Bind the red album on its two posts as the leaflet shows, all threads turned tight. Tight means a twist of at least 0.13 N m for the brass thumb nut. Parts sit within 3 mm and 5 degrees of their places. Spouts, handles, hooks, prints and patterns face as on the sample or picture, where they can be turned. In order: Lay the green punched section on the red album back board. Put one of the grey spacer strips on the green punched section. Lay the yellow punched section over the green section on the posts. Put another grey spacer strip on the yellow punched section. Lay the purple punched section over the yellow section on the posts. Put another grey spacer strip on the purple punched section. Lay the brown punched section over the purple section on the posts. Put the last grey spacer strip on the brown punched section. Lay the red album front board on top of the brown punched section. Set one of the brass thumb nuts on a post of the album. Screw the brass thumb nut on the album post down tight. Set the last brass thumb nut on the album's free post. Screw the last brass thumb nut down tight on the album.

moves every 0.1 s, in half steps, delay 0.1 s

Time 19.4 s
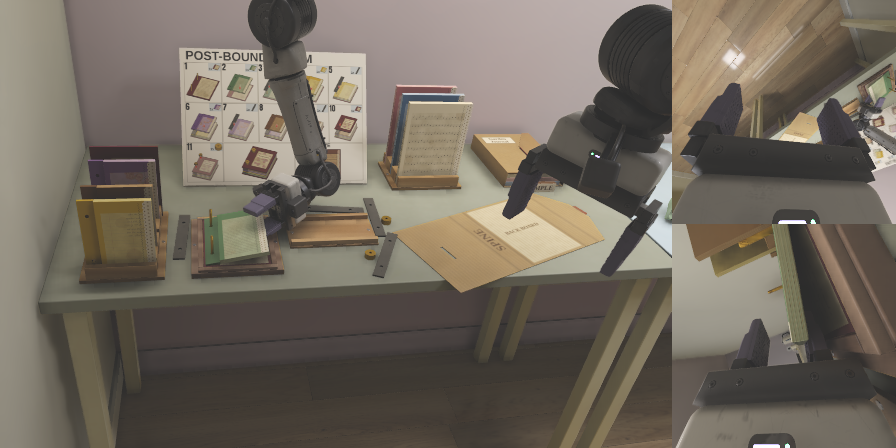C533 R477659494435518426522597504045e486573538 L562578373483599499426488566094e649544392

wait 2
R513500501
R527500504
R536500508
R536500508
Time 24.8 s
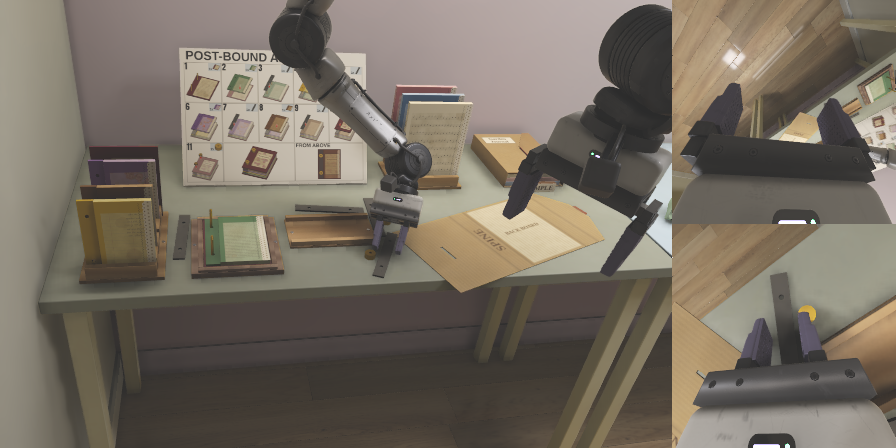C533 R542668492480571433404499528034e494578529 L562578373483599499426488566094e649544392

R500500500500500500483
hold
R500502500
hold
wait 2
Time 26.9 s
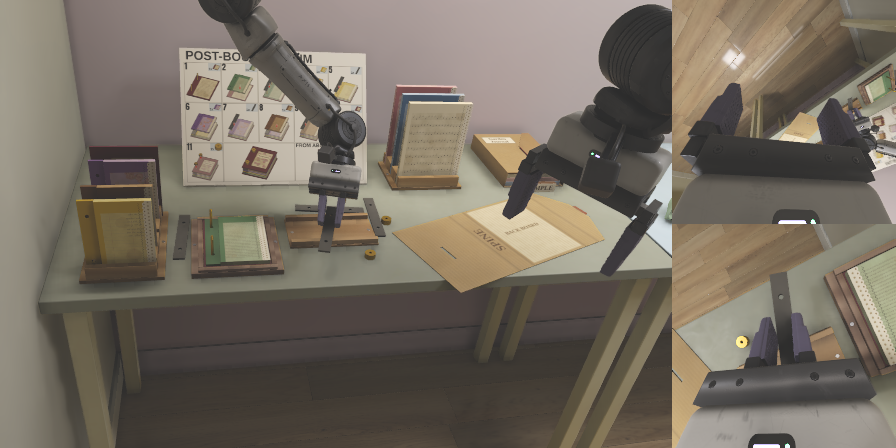C533 R507654490494571430400500509021e458556531 L562578373483599499426488566094e649544392

R391488495499482498500e443440504
R389486494500482500500e450442504
R390488496500484500500e456446502
R390488496500484500500e462450501
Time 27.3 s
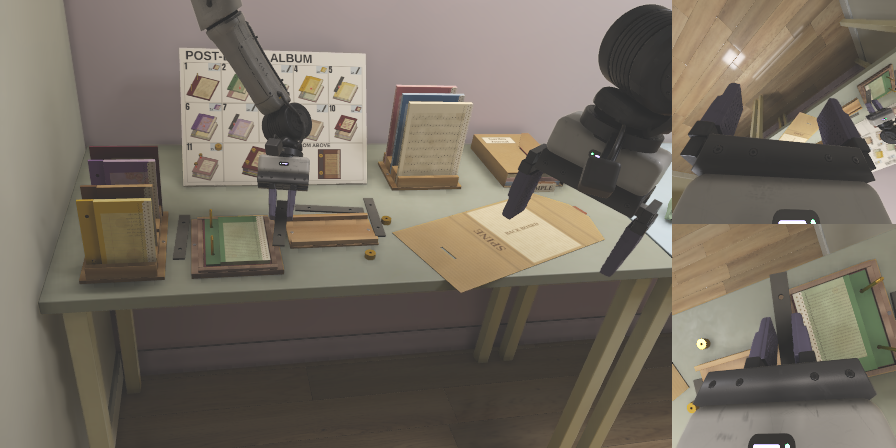C533 R485651489503571430400500496021e447544531 L562578373483599499426488566094e649544392

R394488495498484501500e468456499
R407492496500486500500e477466494
R424498497500488500500
R450510497500492500500
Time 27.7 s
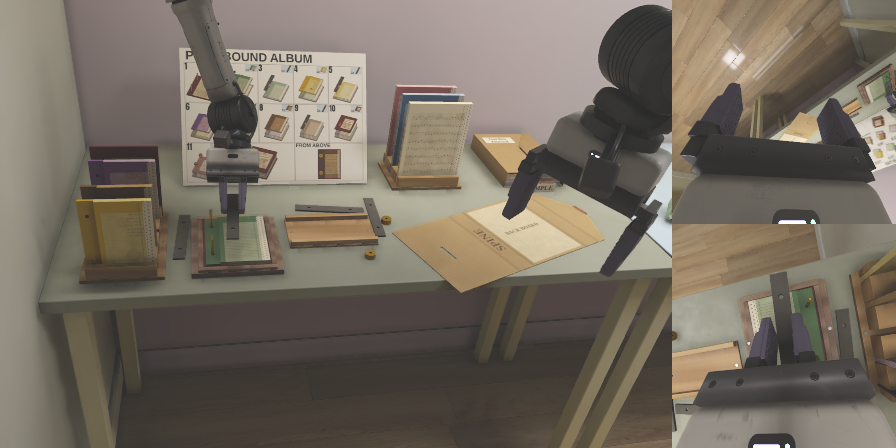C533 R466650488509571430401500487021e443538531 L562578373483599499426488566094e649544392

R470518498
R487514499500498500500
R496506501
hold
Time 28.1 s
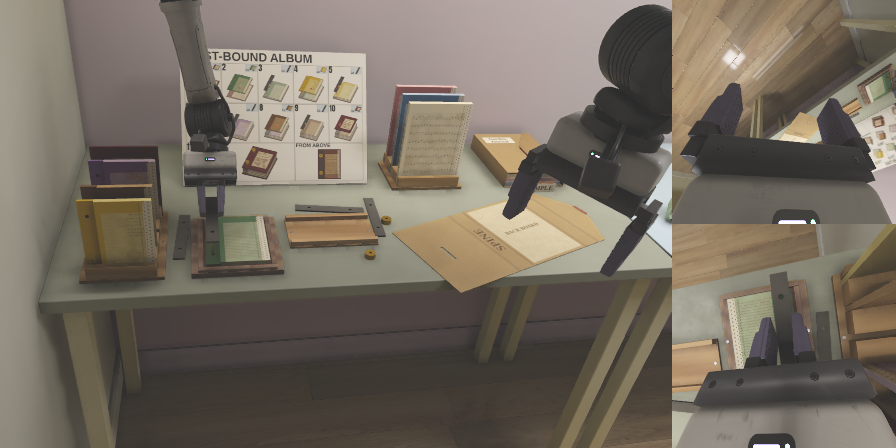C533 R459652488512571430402500482021e443539528 L562578373483599499426488566094e649544392

hold
hold
hold
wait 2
R500504500498500501500
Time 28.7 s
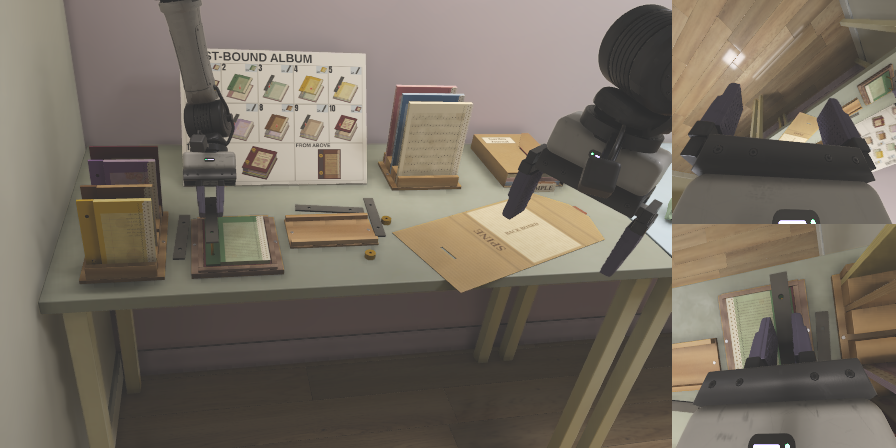C533 R459652488512571430402500483021e443539528 L562578373483599499426488566094e649544392

R500508500498500504500
R501512502
R500510500
R499508498
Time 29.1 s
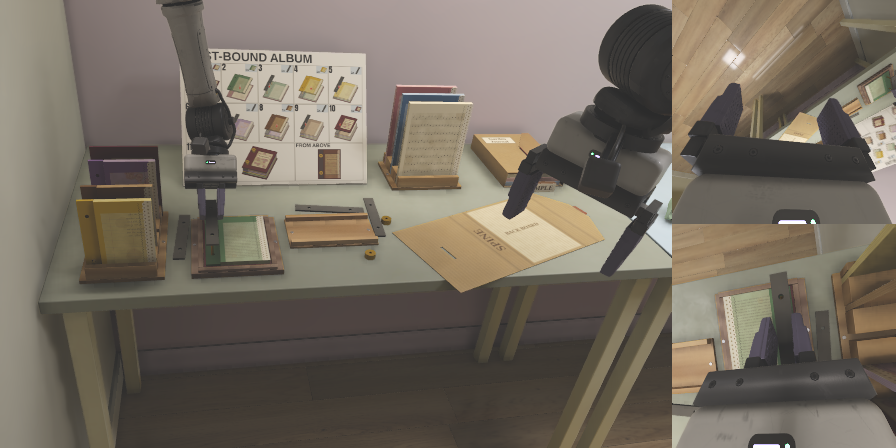C533 R459654488511570430402498483021e444541528 L562578373483599499426488566094e649544392

R499508498
R500510500
R501510502
hold
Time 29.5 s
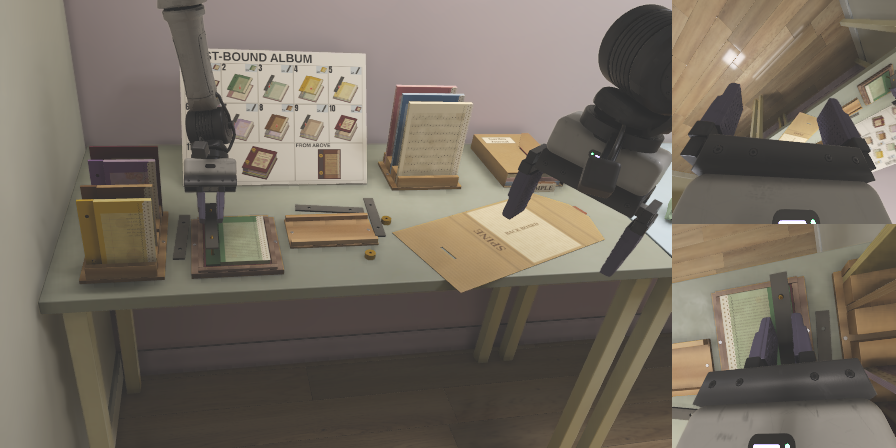C533 R459655488511570430402498483021e445542527 L562578373483599499426488566094e649544392

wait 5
R502506503
hold
hold
R501506504
hold
hold
R499506503
hold
R501506502
hold
hold
hold
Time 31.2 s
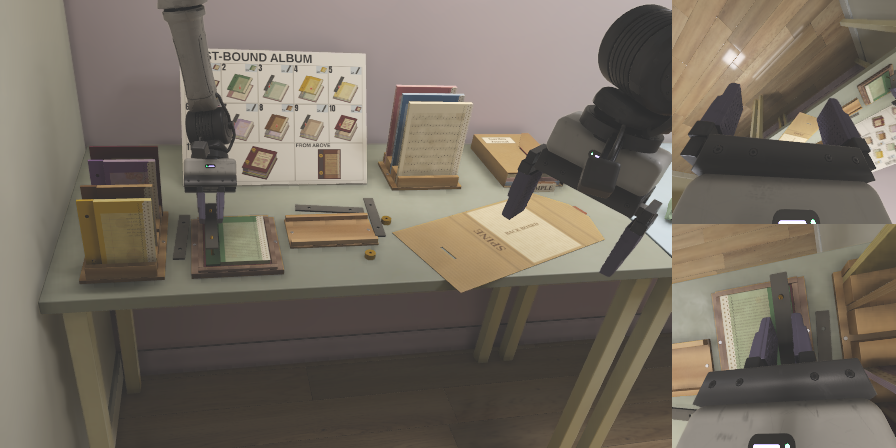C533 R459655488511570429402498483021e445542527 L562578373483599499426488566094e649544392

hold
R502506503
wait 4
R502498503
R502490503
R500484500
R499482498
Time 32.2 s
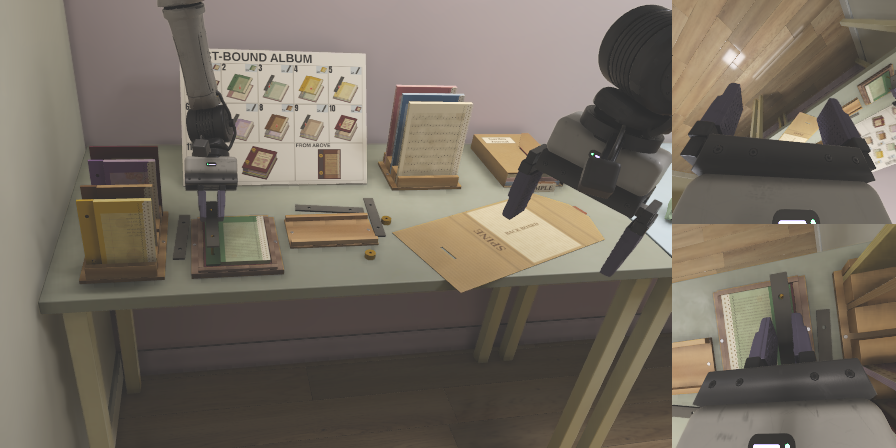C533 R459654488511570430402498483021e444541528 L562578373483599499426488566094e649544392

hold
hold
hold
hold
hold
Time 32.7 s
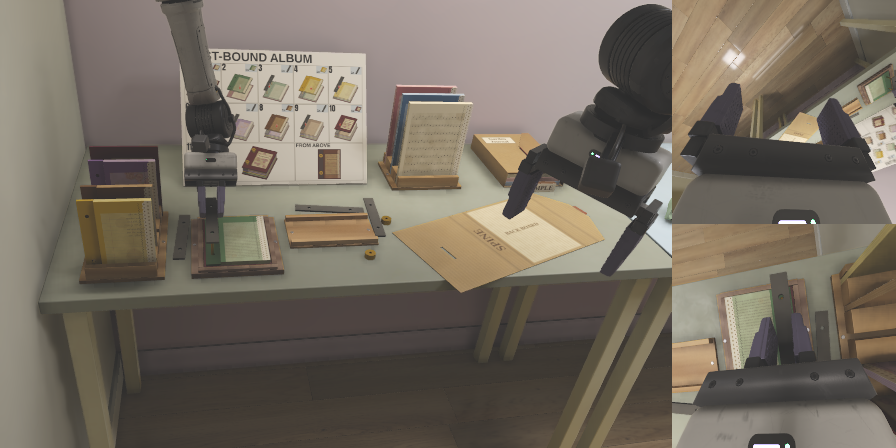C533 R459652488511570430402498483021e443539529 L562578373483599499426488566094e649544392

R500504500
R500510500
R500514500
R500512500
R498510501
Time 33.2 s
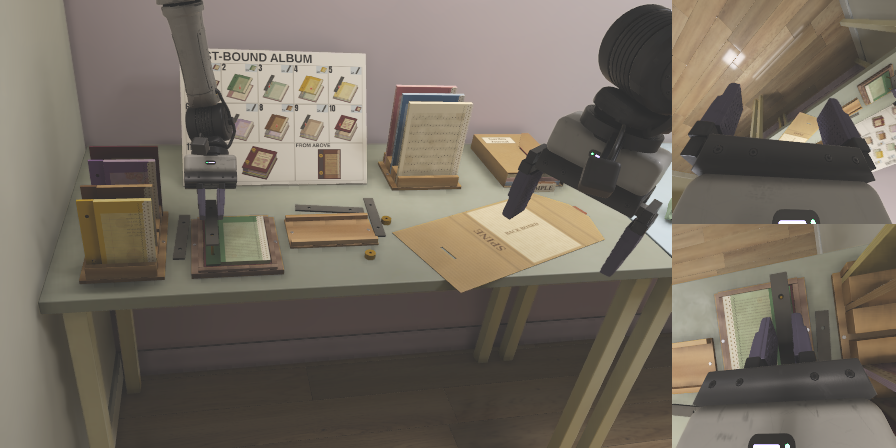C533 R459654488511570430402498482021e444541528 L562578373483599499426488566094e649544392

R498510501
hold
hold
hold
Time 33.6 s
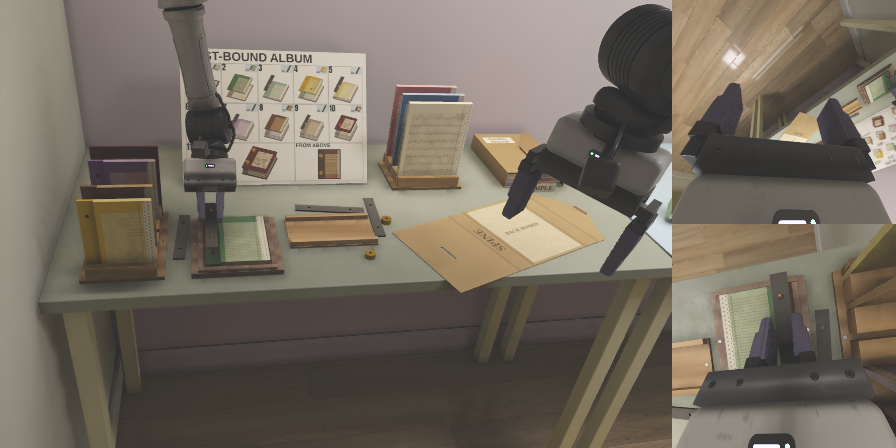C533 R459655488511570430402498483021e445542527 L562578373483599499426488566094e649544392

hold
hold
R504504499
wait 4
R503504501
R502504499
hold
R502504496500500500500
hold
R505504497
hold
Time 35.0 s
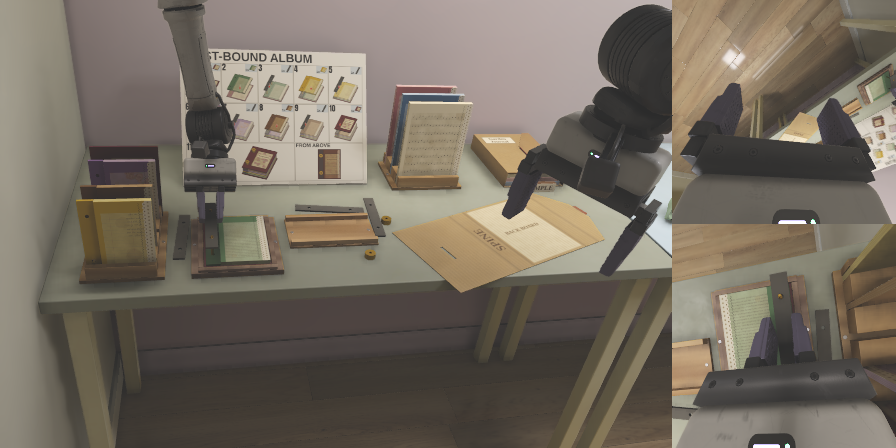C533 R459655488511570430402498483021e445542527 L562578373483599499426488566094e649544392

hold
R502502499
hold
hold
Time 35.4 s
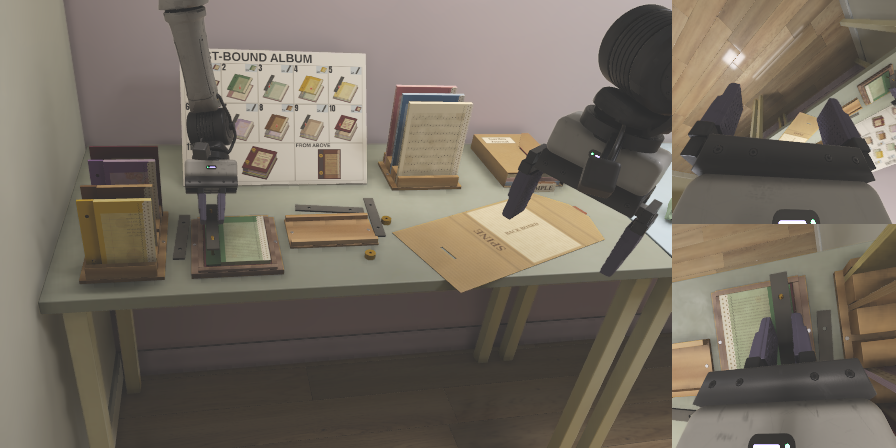C533 R459656488511570429402498482021e445543527 L562578373483599499426488566094e649544392

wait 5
R501500502
hold
hold
R500514500
R500526500
R502532499
R500528500500500500510
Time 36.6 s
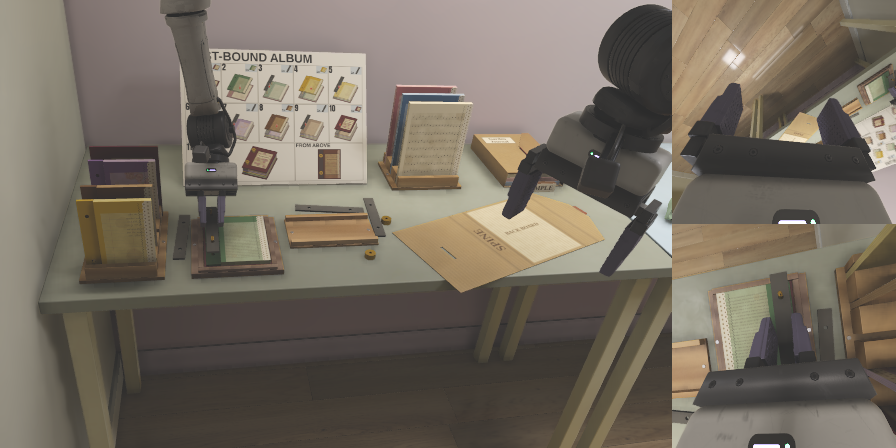C533 R459659488511570429402498483021e448546526 L562578373483599499426488566094e649544392

R498518501500500500509
R500506500
hold
hold
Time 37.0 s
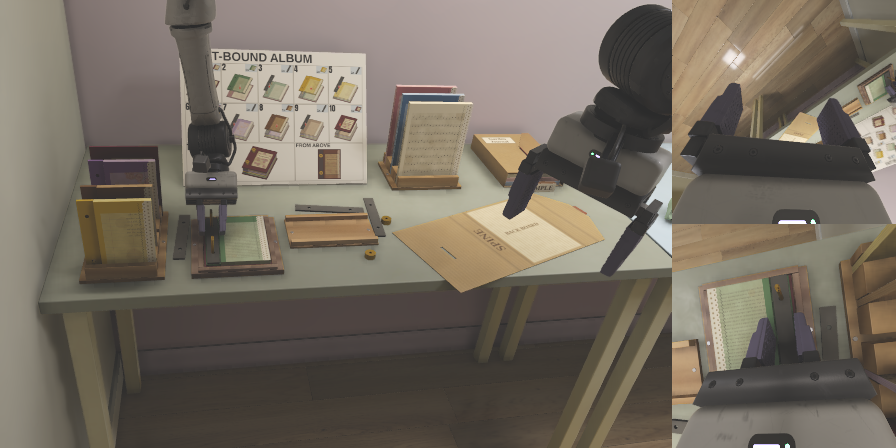C533 R459662488511570429402498482030e450548525 L562578373483599499426488566094e649544392

hold
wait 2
R500480500
R499462498500502500500
R492460495500512500500
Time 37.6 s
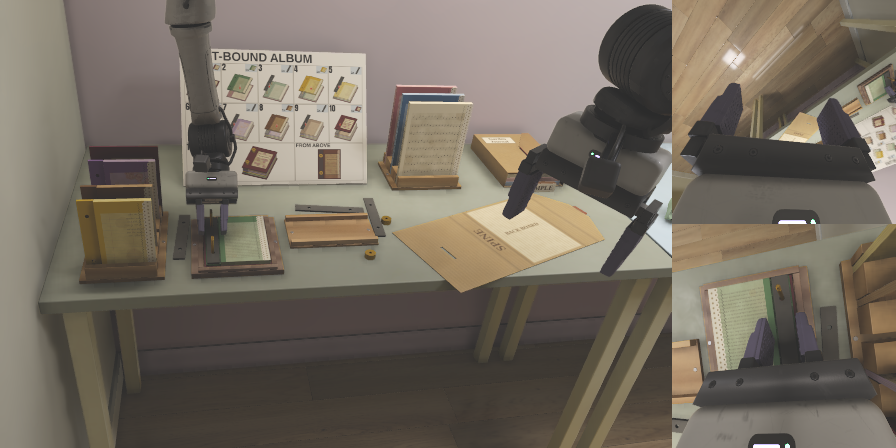C533 R459660488511570429402498482030e447545527 L562578373483599499426488566094e649544392

R491470489500522500500e484478513
R492480484498530501500
R486484478498536501500
R485488481497540499500
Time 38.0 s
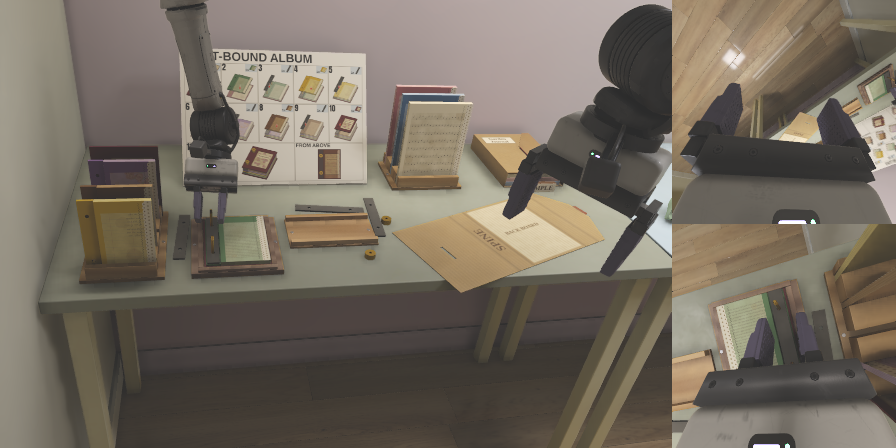C533 R458654486501570428400498496030e445542529 L562578373483599499426488566094e649544392

R485488481497540499500
R485488481497540502500
R485488481498540501500
R486488483498540501500
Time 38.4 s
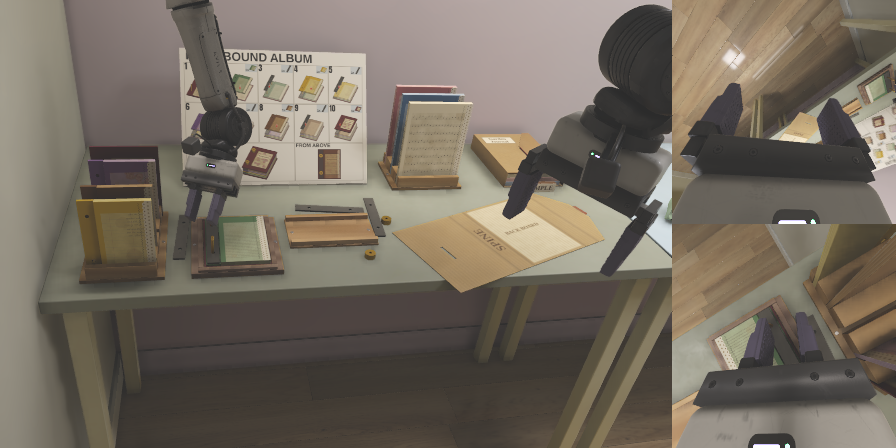C533 R454652482481569430403498524030e445542531 L562578373483599499426488566094e649544392

R485488481498540501500
R485488481497540502500
R486488483497538502500
R485488484498538501500e502508484
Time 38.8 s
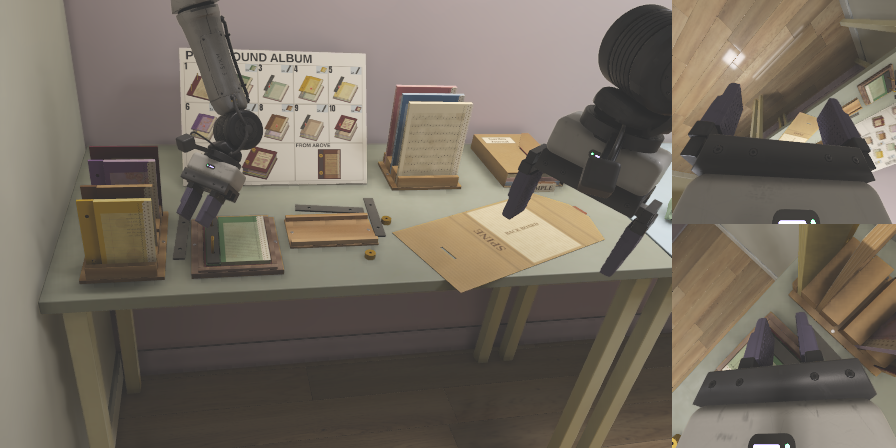C533 R451649478459567438415498553030e446544530 L562578373483599499426488566094e649544392

R485488484498540501500
R485488481498540501500
R487488484498540501500
R487488484498540501500
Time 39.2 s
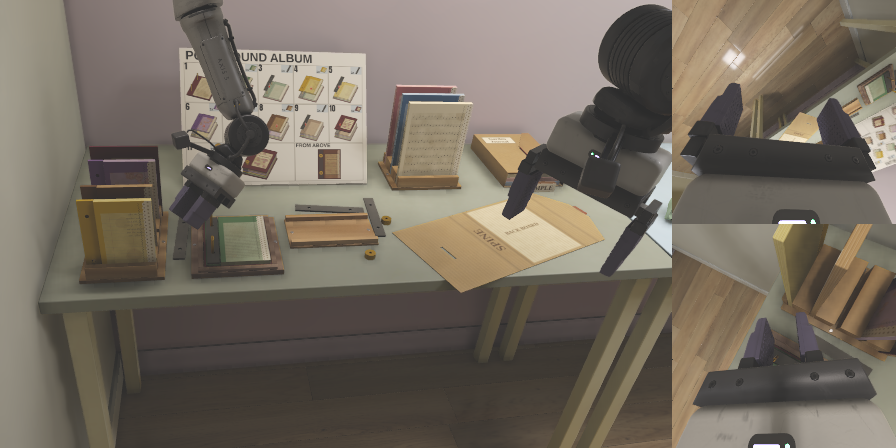C533 R448647474443566451433498575030e447545527 L562578373483599499426488566094e649544392

R487488484497540502500
R487488484497538502500
R488488486498538501500
R488488486498538501500
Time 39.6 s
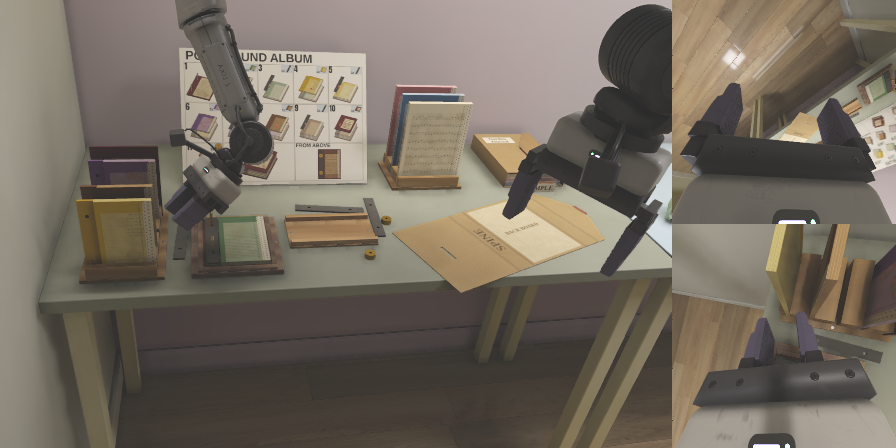C533 R445644471431565468457499590030e449548524 L562578373483599499426488566094e649544392

R490488485498538501500
R491490489498530501500
R493494493498522501500
hold
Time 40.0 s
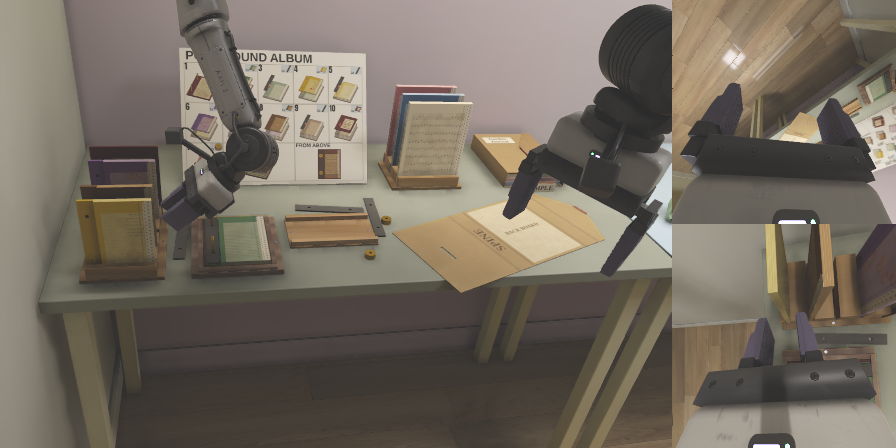C533 R444642469425564484479500598030e451550521 L562578373483599499426488566094e649544392

R499500498500504500500
hold
hold
hold
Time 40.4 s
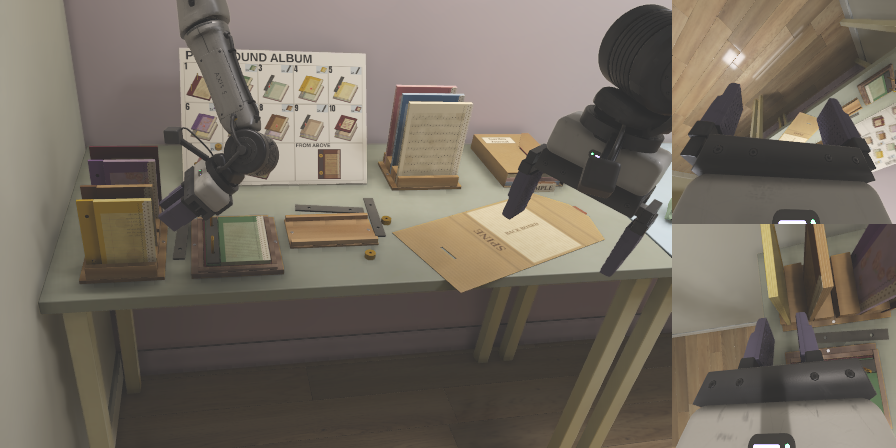C533 R443642469425564487482500598030e451550521 L562578373483599499426488566094e649544392

hold
R486510497
R473522496
R464528492
R464530492e506508480
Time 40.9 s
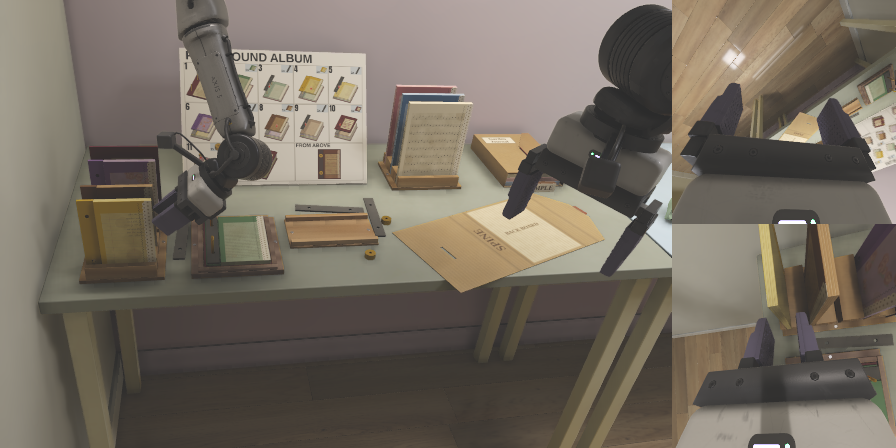C533 R439645468425564487482500598030e452551520 L562578373483599499426488566094e649544392

R464530492
R468526495500500500478
R482518498
R492508498
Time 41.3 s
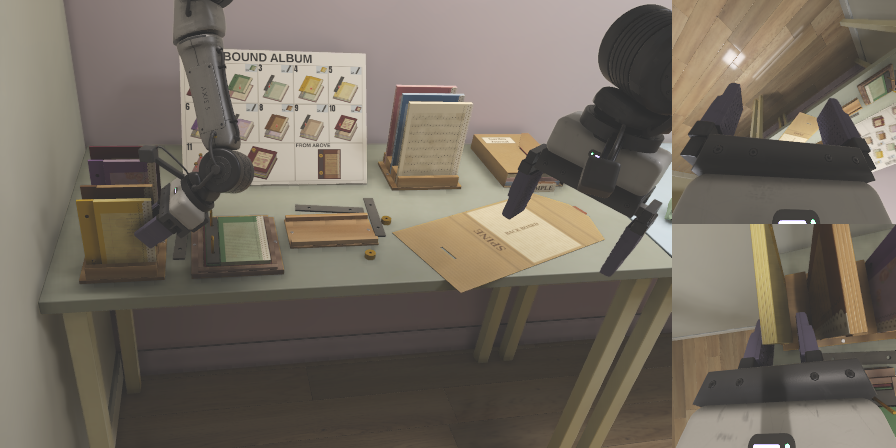C533 R433651467425564487482500598030e453553516 L562578373483599499426488566094e649544392

hold
hold
hold
hold
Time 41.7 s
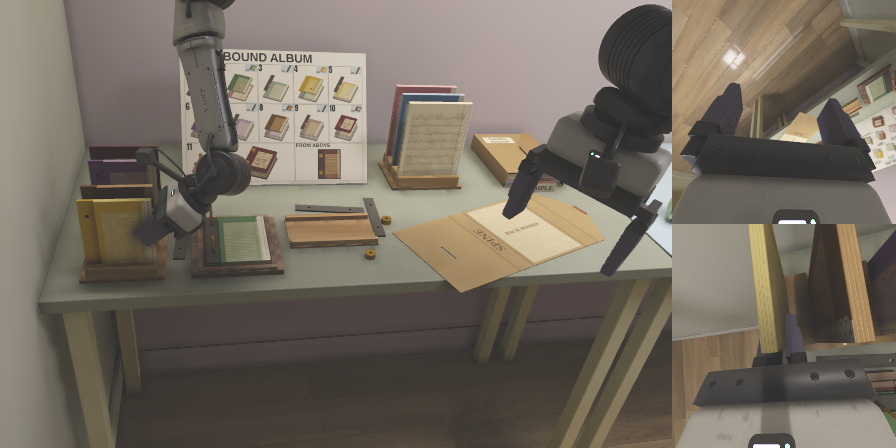C533 R432651466425564487482500598009e453553516 L562578373483599499426488566094e649544392

hold
R500500500500500500497
R500500500500500500506
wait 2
R507484503500500500504
R517466503
R528456506
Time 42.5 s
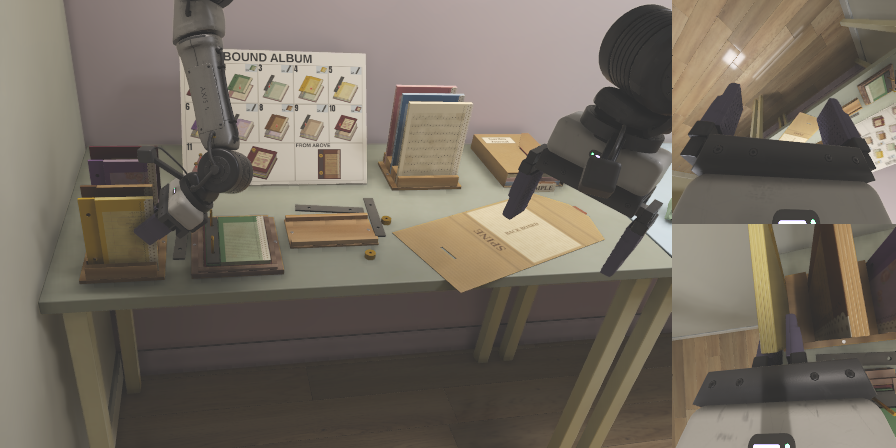C533 R434648467425564487482500598009e452551518 L562578373483599499426488566094e649544392

R542454506
R564450511
R582442516
R593440518
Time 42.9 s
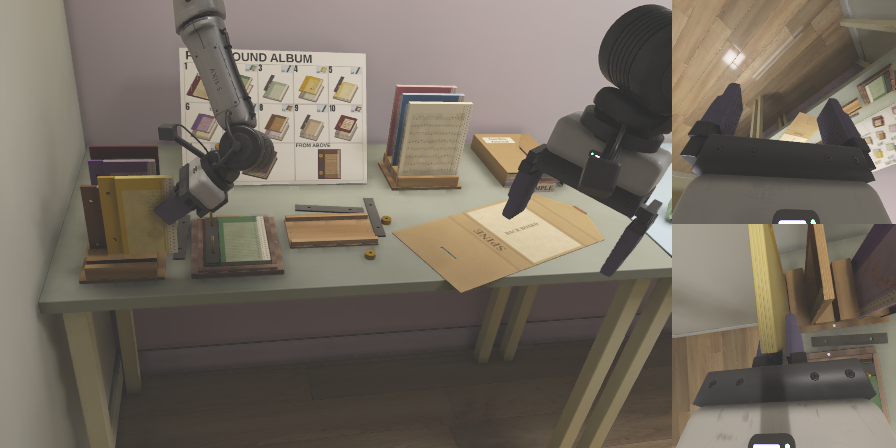C533 R444639468425565486482500598008e449549521 L562578373483599499426488566094e649544392

R593440518497500499500
R581452518486502497500
R566470521475502495500e504500521
R543490522467502493500
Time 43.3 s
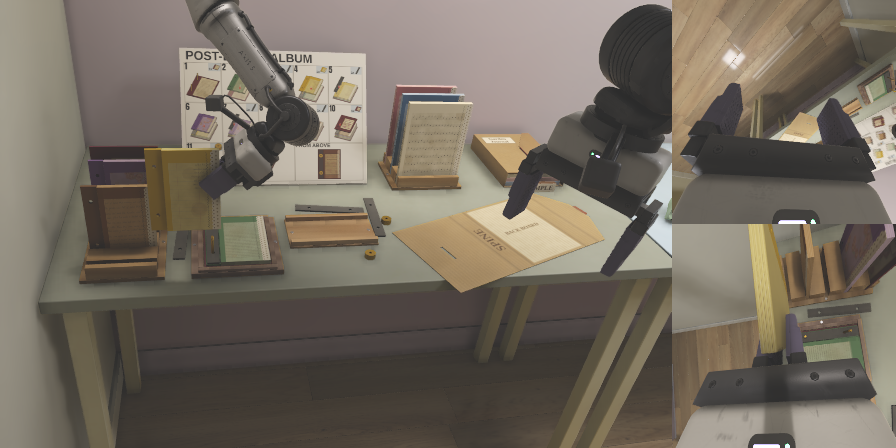C533 R463627473426565481483509598008e449548527 L562578373483599499426488566094e649544392

R525504520463502491500
R514510517460504490500
R514510517460504490500
R514510517461502492500
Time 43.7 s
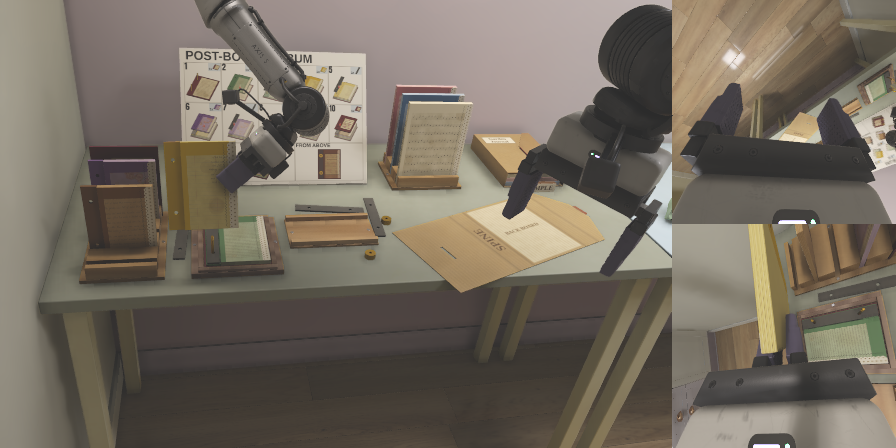C533 R467629477430562466487536592008e450548533 L562578373483599499426488566094e649544392

R512510518463502491500
R512510518462502489500
R514510517460502490500
R514512517461504492500
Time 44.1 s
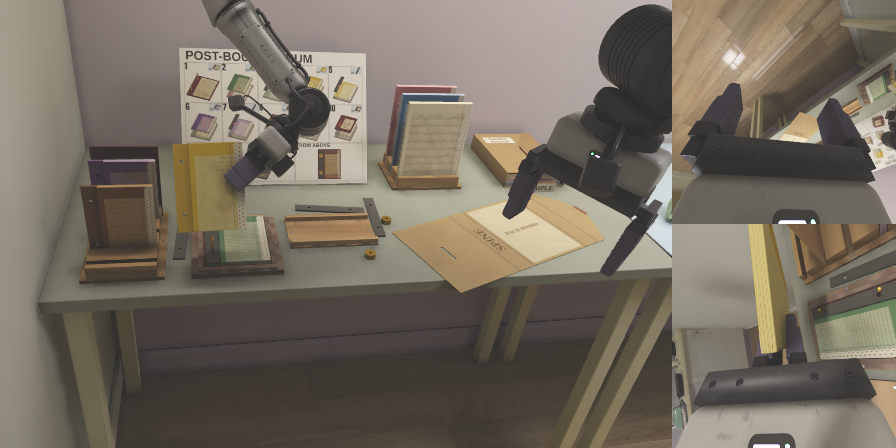C533 R470631480433555450492561579008e453549538 L562578373483599499426488566094e649544392

R515514519460504490500
R512520518462502489500
R513524520463502491500e522520507
R514526517463502491500e525526502
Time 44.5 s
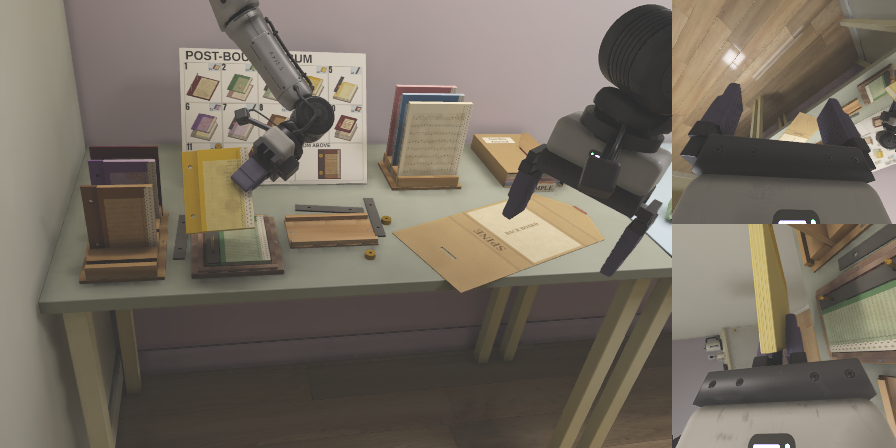C533 R472634484436545438498580560008e457552541 L562578373483599499426488566094e649544392

R515528519460504490500e531530504
R513528520460504490500e535532503
R513528520460504490500
R512528518463502491500
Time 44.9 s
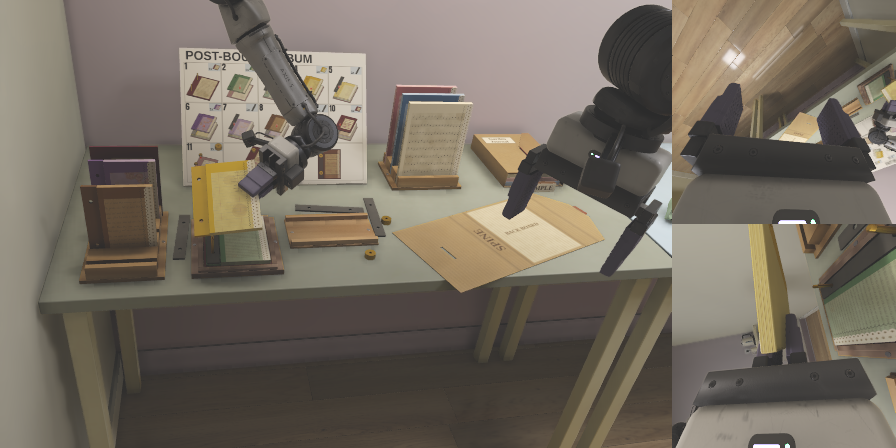C533 R475640488437530429505594535008e464559542 L562578373483599499426488566094e649544392

R511528521463502491500
R511530521463504491500
R512530518466504491500
R509532513474502493500
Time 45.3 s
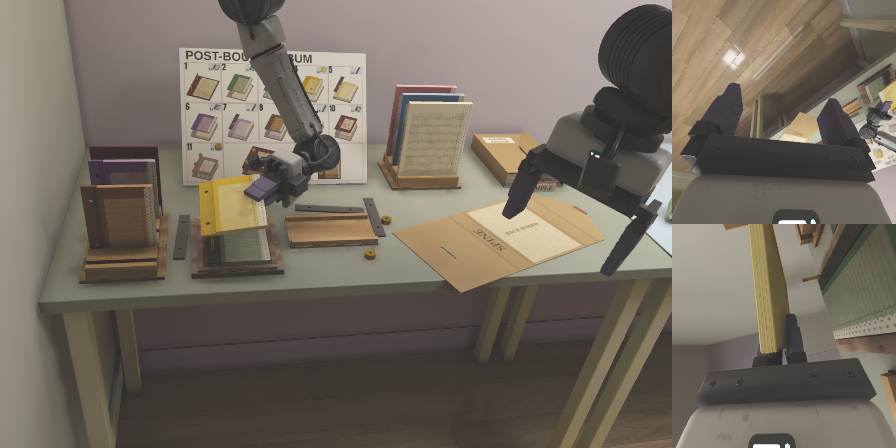C533 R477646492437515424512599509008e474566541 L562578373483599499426488566094e649544392

R504530509485502495500
R501520504
hold
R500502500500500500500
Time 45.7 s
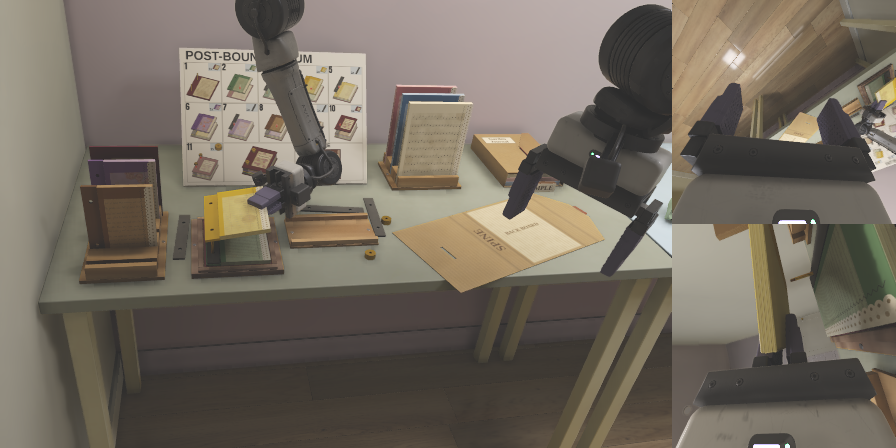C533 R478651493436511424514599503008e480570540 L562578373483599499426488566094e649544392

R500500500
hold
hold
hold
R500506500
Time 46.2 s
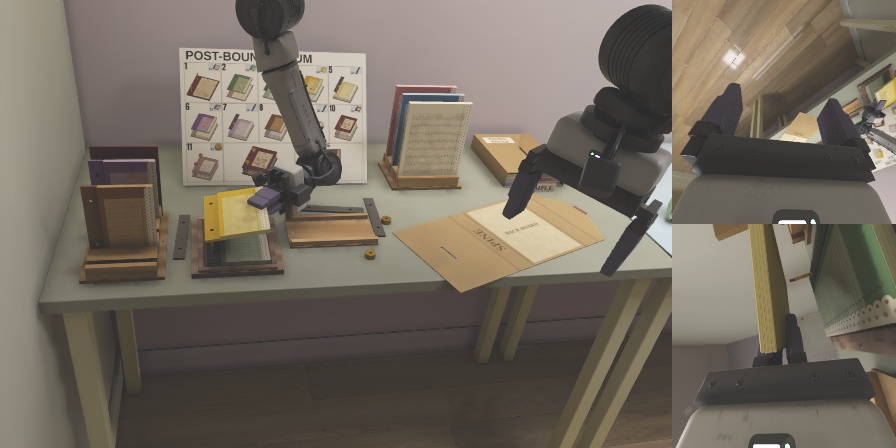C533 R478651493436511424514599502008e480570540 L562578373483599499426488566094e649544392

R500512500499500503500
R500514500
R500512500
R498510501
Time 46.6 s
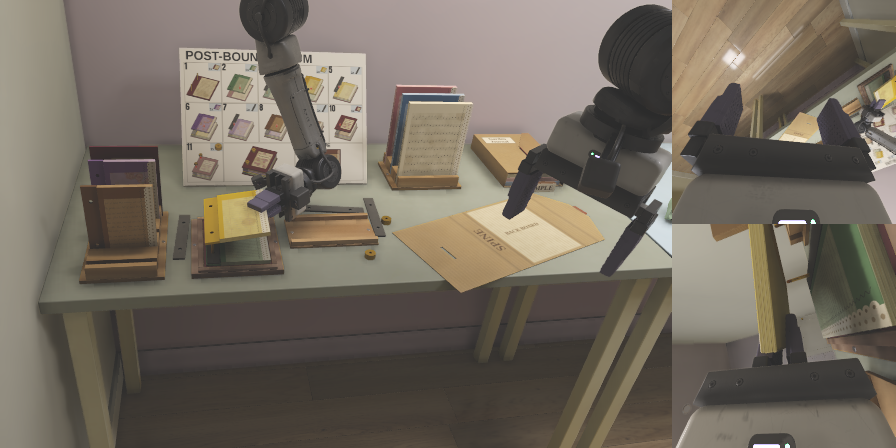C533 R478653493436510424513599502008e482571539 L562578373483599499426488566094e649544392

R500510500
R502510499
R500510500
hold
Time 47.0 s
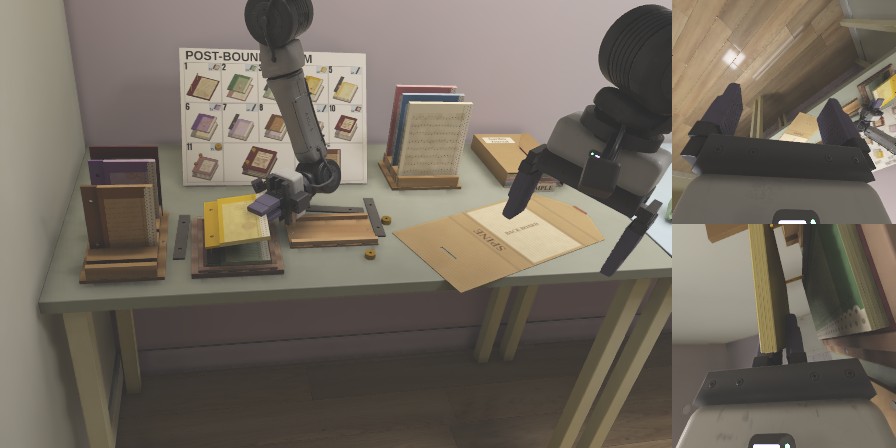C533 R478655493436510424513599502008e485573537 L562578373483599499426488566094e649544392

hold
hold
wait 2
R500502500499500496500
R500506500500500493500
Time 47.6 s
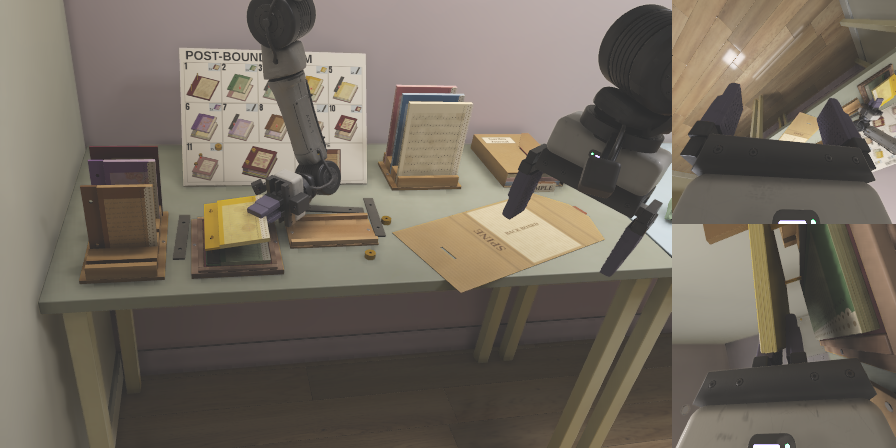C533 R478655493436510424513599502008e485573537 L562578373483599499426488566094e649544392

R497508499501500490500
R497508499502498489500
R497508499502498489500
R498506501502500492528
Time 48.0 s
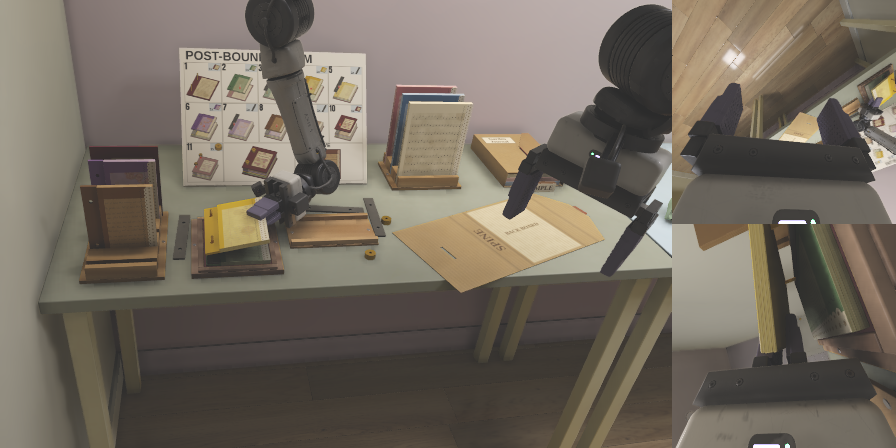C533 R478657493438515423520598503008e483572538 L562578373483599499426488566094e649544392

R500504500
hold
hold
R500500500
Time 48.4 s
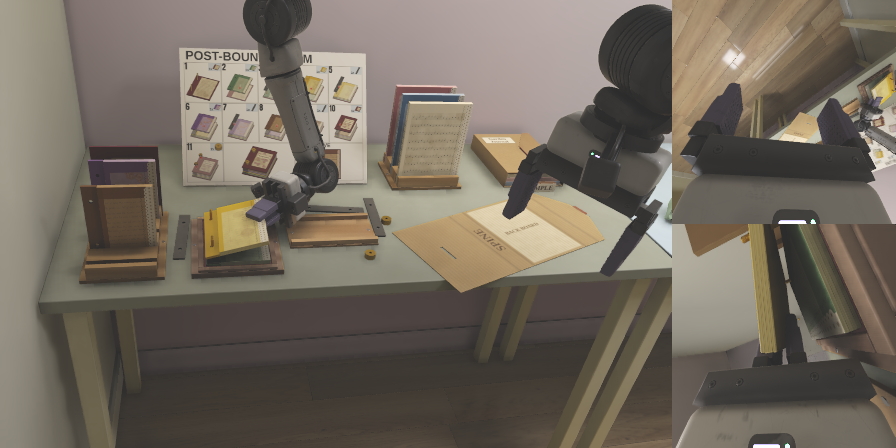C533 R478658493438517424523597504017e483572538 L562578373483599499426488566094e649544392

hold
hold
hold
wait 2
R513500501
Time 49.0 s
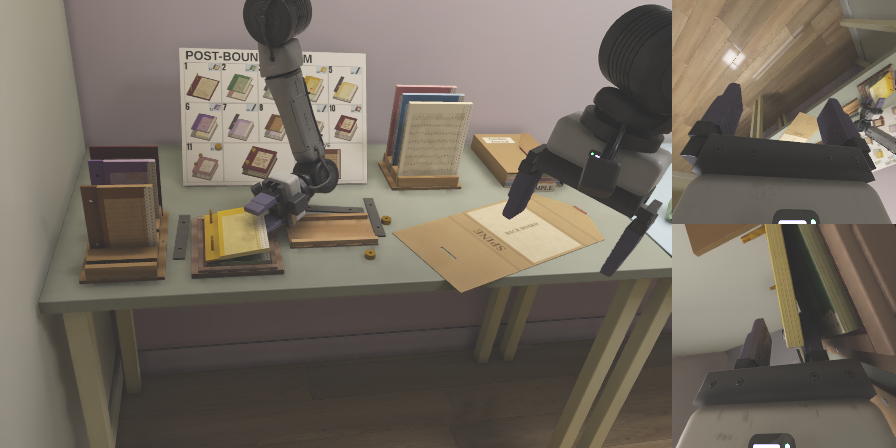C533 R478658493438517424523597504036e483572538 L562578373483599499426488566094e649544392

R527500504
R535500506
R535500506
R535498506
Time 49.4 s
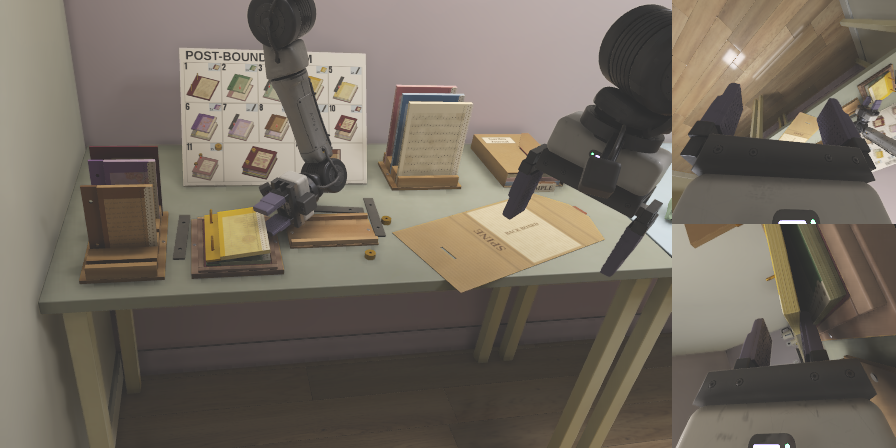C533 R483658494438517424523597504036e485573538 L562578373483599499426488566094e649544392

R538494506
R535478506
R533462507503500501497e474484515
R530466516516498502500
